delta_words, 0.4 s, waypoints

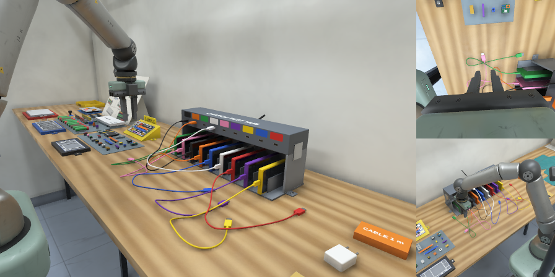R -270 180 898, 0 100 2, 75 -2 66, 23. Base. Camera 344, 0 28 96, 100 -1 0

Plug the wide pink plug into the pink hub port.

R left 5 down 113 near 4 tipnear 1 ccw 5 B500500500
